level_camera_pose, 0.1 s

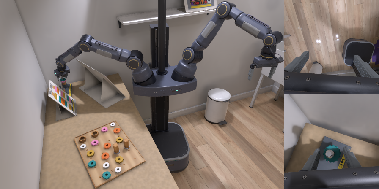R -716 822 1471, -34 87 37, 74 0 68, 56. L 644 609 1001, 0 100 0, -100 0 -8, 110. Base. Camera 1730, -3 57 82, 100 5 0
R321706618466587537574500568056 L661652500500600500400500492110 B500500500

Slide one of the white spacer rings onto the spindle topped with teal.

R321705618
